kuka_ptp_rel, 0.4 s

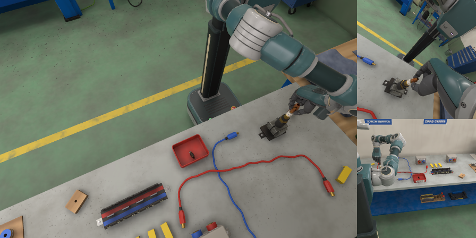R joints 109 19 -122 67 -39 103 42, 524 -91 1005, 0 -1 -100, -100 6 0, 2, tips 14 34 124, 17 57 125, 7 45 63, -11 43 56, -22 42 51. Torso joints 682. Base. Camera 669 -595 1608, -43 16 -89, 42 91 -3

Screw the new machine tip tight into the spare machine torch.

PTP_REL {A1 3.64, A2 12.64, A3 -2.17, A4 11.77, A5 8.38, A6 -25.59, A7 36.43}
GRIP(0.3)
SET_thumb({thumb_x 1.0, thumb_y 0.2, thumb_z 0.2})
